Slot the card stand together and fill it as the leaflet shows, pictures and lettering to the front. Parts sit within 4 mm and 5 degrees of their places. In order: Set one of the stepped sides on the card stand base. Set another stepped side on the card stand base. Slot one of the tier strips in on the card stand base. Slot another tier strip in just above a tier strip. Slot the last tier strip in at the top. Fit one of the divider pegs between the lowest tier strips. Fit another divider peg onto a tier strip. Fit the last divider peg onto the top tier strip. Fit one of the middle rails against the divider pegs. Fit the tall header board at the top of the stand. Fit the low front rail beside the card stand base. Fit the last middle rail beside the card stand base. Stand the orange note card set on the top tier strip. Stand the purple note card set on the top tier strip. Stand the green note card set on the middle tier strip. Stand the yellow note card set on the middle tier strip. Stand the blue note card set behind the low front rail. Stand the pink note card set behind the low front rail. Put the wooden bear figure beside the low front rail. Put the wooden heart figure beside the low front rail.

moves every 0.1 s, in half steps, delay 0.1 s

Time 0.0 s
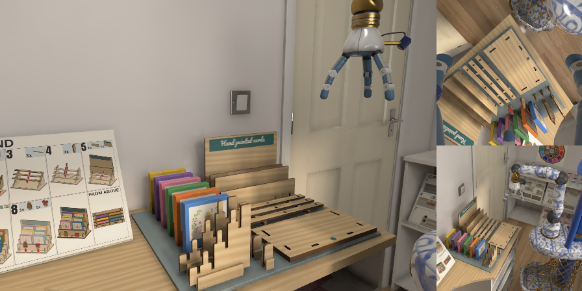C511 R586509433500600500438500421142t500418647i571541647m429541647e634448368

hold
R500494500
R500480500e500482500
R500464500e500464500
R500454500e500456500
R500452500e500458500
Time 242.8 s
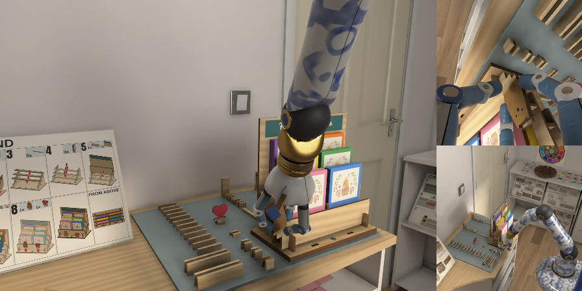C511 R532573391497591541449463578030t500482643i523508645m476509646e546451319

R588530539496502502500
R575536549498500504500
R551538547
R528534537498500502500
R510520521
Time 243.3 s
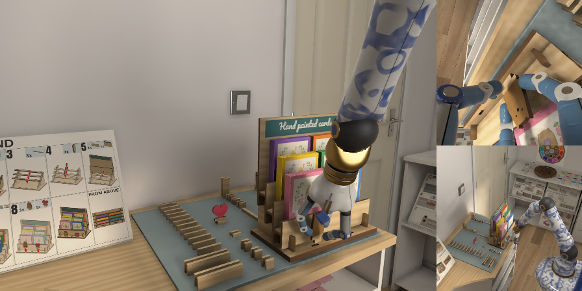C511 R556582401494592538450465579030t500482643i523508645m476509646e565456334

hold
hold
hold
hold
R498500502499502506500
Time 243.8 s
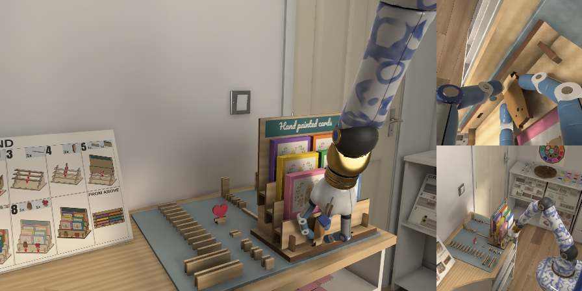C511 R557584404494593537451465580030t500482643i523508645m476509646e567458337

R496498504493504515500
R498498504493504515500
R498502504497502508500
R498504502
R498504500
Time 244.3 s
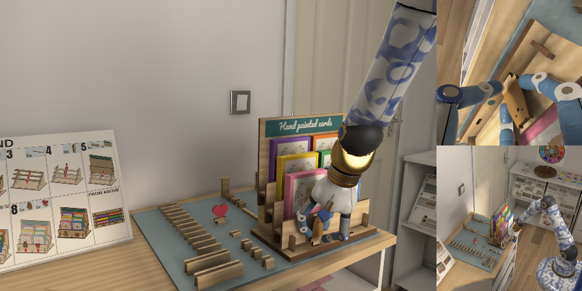C511 R556585405487593534456464582030t500482643i523508645m476509646e575459339

R500506500
R500506500
R500508500
R500508500
R500508500
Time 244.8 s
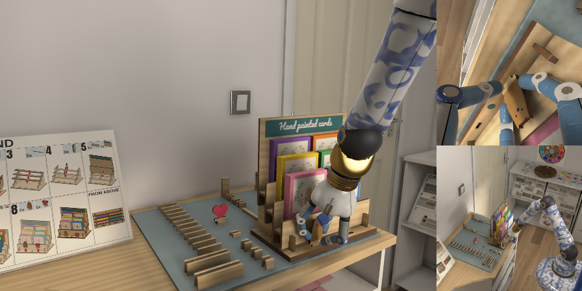C511 R556587405487593534456464582030t500482643i523508645m476509646e575461340

R500506500
R502506500
R502504500
R500502500
hold
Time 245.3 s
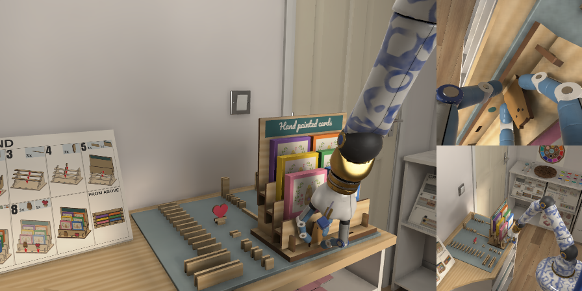C511 R556588405487593534456464582030t500482643i523508645m476509646e575462341

hold
R502502498i489498496m511497496
R502502496t500496501i494500498m507500498
R502502496t500490503i501504500m500504500
R504502496t500486503i505507501m496506501
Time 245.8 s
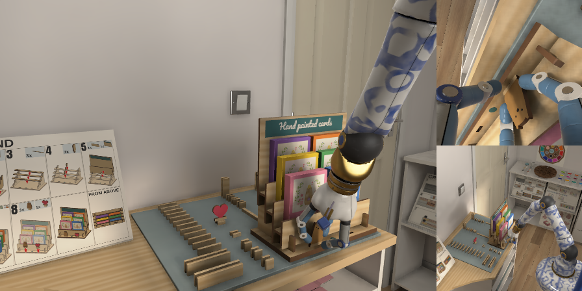C511 R557588405487593534456464582032t500479644i524509645m476510646e575462341

R504502496i505507501m496506501
R502500496i504506501m496505501
Ri502503500m498502500
Ri500501500
Ri500499500
hold
R502496498
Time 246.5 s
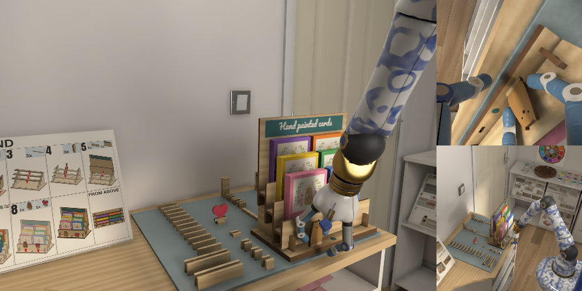C511 R557588404487593534456464582051t500467646i529517646m471517646e576461341

R507482485
R509466471
R494458462502500498500
R474458462504500498500t500497500i503502500m497501500
R446460463504500496500t500494500i505503500m495503500
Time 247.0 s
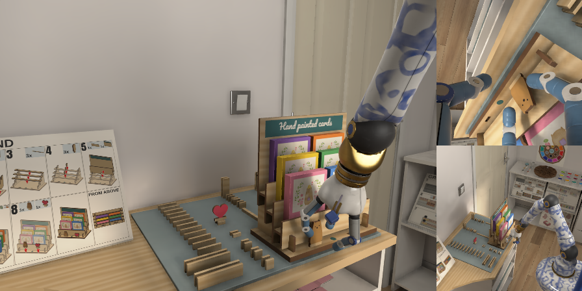C511 R557581397488593535455463581051t500467646i529516646m471517646e576455334

R424464466506500495500
R407470473508500495500
R400476484508500495500
R400482500507500493500
R403488516507498493500
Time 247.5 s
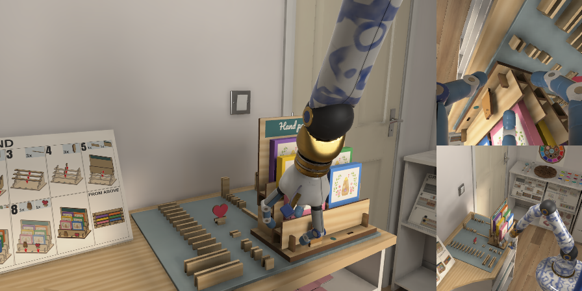C511 R537573390491591541454460579062t500461646i534519646m466519646e554449321

R413496537506498495500
R425504554506498497500
R437512571506498497500
R446518584504498498500
R459522593504498500500
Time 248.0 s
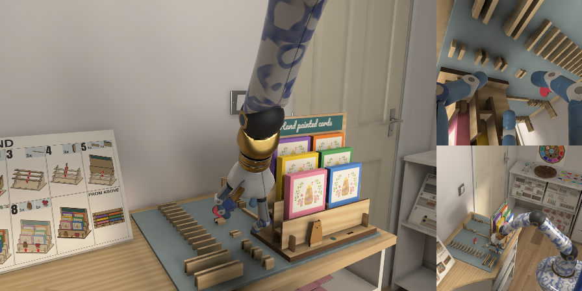C511 R513573404494589545451458577062t500461646i534519646m466520646e533458320

R470522598504498500500e479566554
R480522599e488570558
R486522596504498502500e500570558
R493520583
R496514561
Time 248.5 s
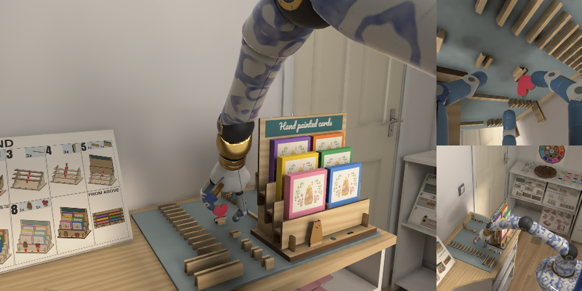C511 R506579430495588547450457575062t500461646i534519646m466520646e527477334

R500508534
hold
hold
hold
hold
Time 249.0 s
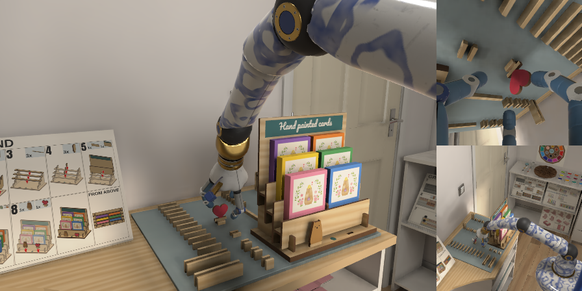C511 R505580437494588547450456575062t500461646i534519646m466520646e528484340

hold
R499518506
R495538513500498500500
R493544513
R495538511t500503500i498499500m502499500
R497522506i497498500m503498500
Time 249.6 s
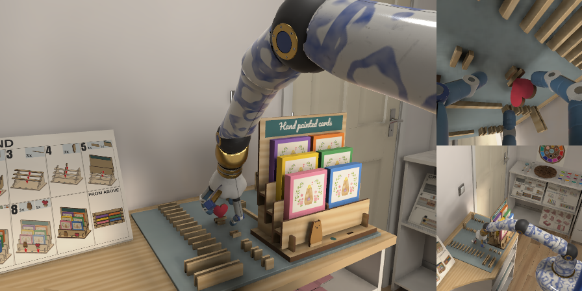C511 R504586438494588547449456574062t500461646i534519646m466520646e528490342

R496508502t500506499i492496498m508495498
R496502500t500504500i497498500m503498500
R496502500t500502500i498499500m502499500
R496502500t500505499i495497499m505497499
R496502500t500504501i497498501m503498501
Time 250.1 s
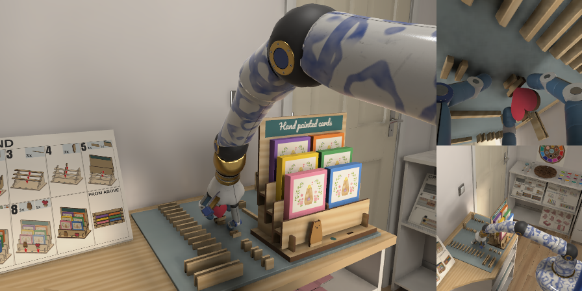C511 R503590440494588547449456574050t500467646i529516646m471517646e528493343

R496502500i497499501m503498501
R496502500t500503501i497499501m503499501
R496502500t500505500i496498500m504498500
R496502502t500506500i496497500m505498500
R496500502t500505500i496497500m504497500
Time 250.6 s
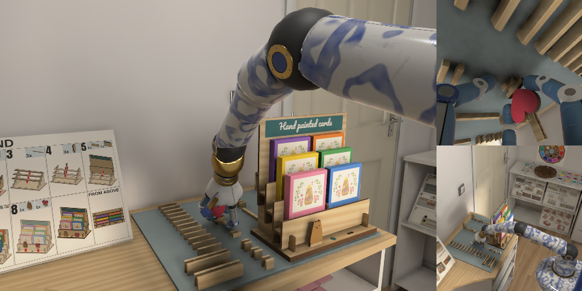C511 R502591440494588547449456574039t500473647i524514647m476514647e527494343

R498498502t500503499i497498499m503498499
Rt500504498i493497497m507496497
Rt500501500i497499500m503499500
Rt500501501i500501501m500501501
Rt500501500i497500499m503500499
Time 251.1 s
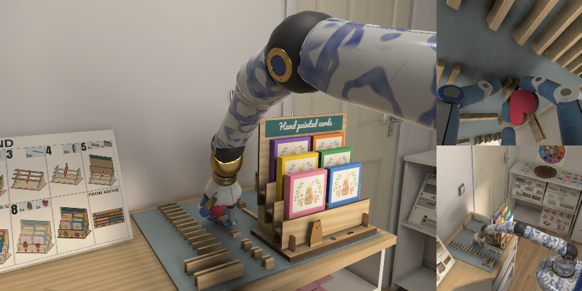C511 R501591440494588547449456574029t500480646i521511646m480510646e527495344

Rt500504498i492497497m508497497
Rt500505498i491496496m509496496
Rm508497497
Ri492497497m508497497
Rt500502500i491497497m510497497
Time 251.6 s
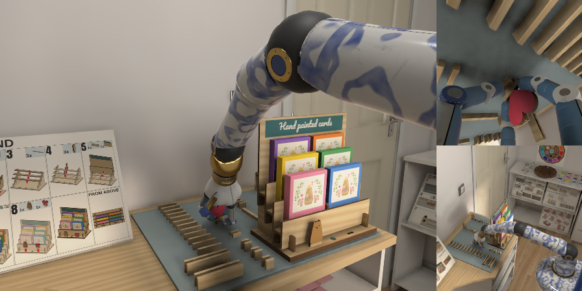C511 R501591440494588547449456574024t500484645i520510646m480509646e527495344

Rt500502499i489496496m511496496
Rt500503499i488495496m512496496
Rt500504498i487495495m513495495
Ri486495495m514495495
Ri487495495m513496495
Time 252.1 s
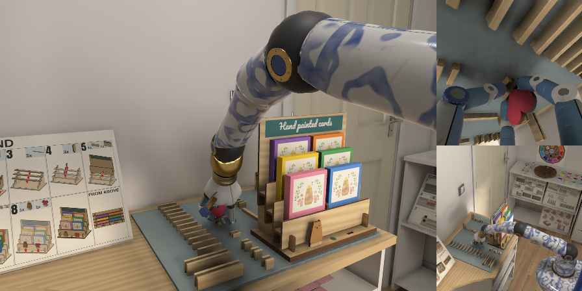C511 R501591440493588548449456574021t500487644i520509646m481508646e527495344

Rt500499500i488496495m512497495
Rt500491504i496502500m503503500
hold
Rt500496503i498503500m504502500
Rt500501500i495499498m505500498
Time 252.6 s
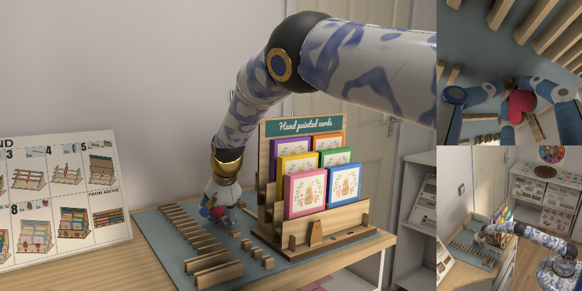C511 R501591440494588547449456574025t500482646i520510647m480509647e527495344

Rt500505498i490496496m510496496
Rt500508496i486494494m514494494
Rt500507497i485494494m515494494
Ri485494494m515495494
hold
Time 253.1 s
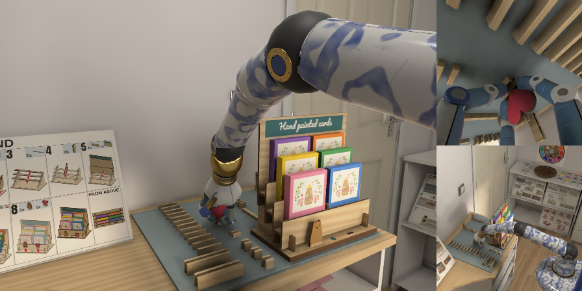C511 R501591440493588548449456574019t500489643i520508646m481507646e527495344

hold
R500492500i486496494m514496494
R500486500t500499501i487496495m513497495
R500482500
R500484500i488497495m512498495
R500490500t500492503i496502500m504502500
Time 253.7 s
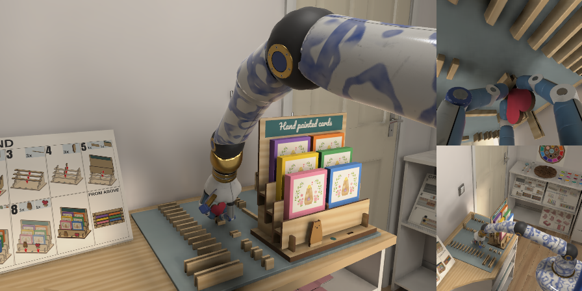C511 R501588441494588547449456574019t500490643i520507646m481506646e527494343

Ri495502500
Ri494502500m505503500
Ri492502499m507502499
Ri491501499m508502499
Ri490500498m509501498
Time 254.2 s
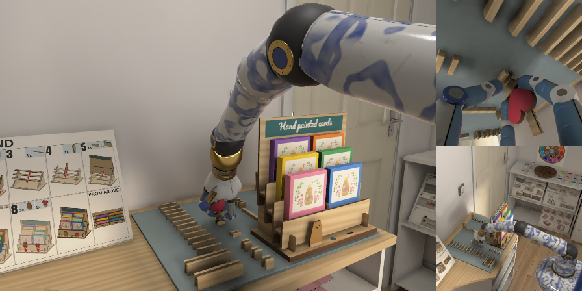C511 R501587441494588547449456574026t500482646i520510648m480509648e527493343

Ri490499497m510500498
Ri489499496m511499497
R506494483i488498496
R514488458498500502500i488498496m513498496
R521482431i487498495m514498495
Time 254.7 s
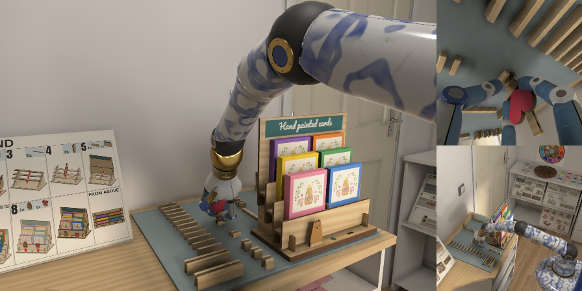C511 R501587440494588547449456574026t500482646i519510648m480511649e527491342

R527478413496502500500m514497495
R532476404494502499500i486497494m515497494
R534476402494502501500i485497494m516497494
R539476406494502501500
R543476407492502501500i484498494m517497493
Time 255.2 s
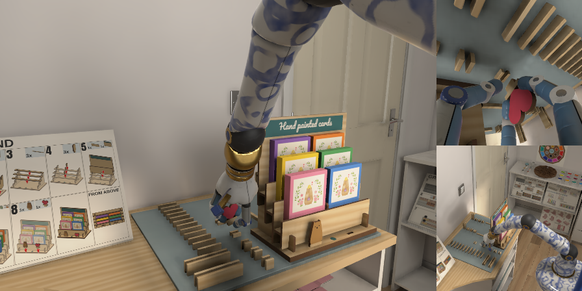C511 R509581416492589545451457576025t500482646i519509648m480510648e530470331

R551478410492502501500i483498493m518497493
R562478417492502501500
R569480433492502501500i482497492m519496492
R573486452492500501500i481497492
R582494477492500503500i480497492m520496491
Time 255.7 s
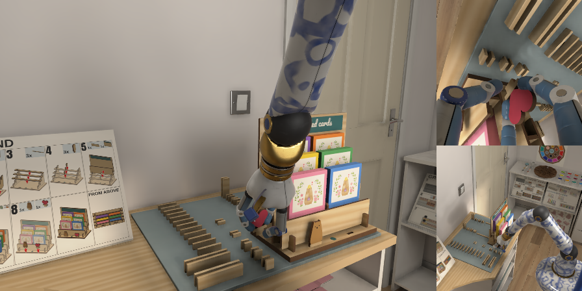C511 R525575393491591541452460578025t500482646i519509648m481510648e543453321

R593500501492502503500m521496491
R598504518492502503500i479497491
R600506530492500503500i478497491m522496491
R600508538494500505500m523496490
R599510544494500505500i477497490
